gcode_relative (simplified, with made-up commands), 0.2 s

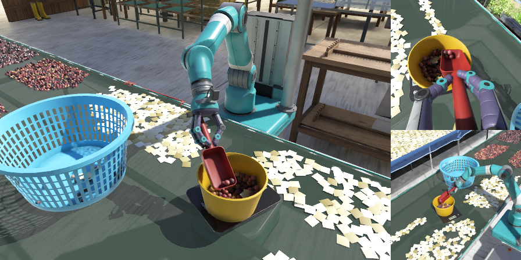R 566 202 178, 46 53 -71, 84 -52 15, 9, tips 0 -12 121, 10 8 122, -10 16 122. Camera 1053 545 608, -65 -52 -55, -62 79 -2

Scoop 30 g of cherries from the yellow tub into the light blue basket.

G91 G1 X-9.4 Y-7.8 Z7.4 A4.4 B-2.6 C0.2 S0.0
M100 (thumb) 0.0 -2.9 2.4
M100 (index) 0.0 2.8 1.4
M100 (middle) 0.0 2.5 1.5
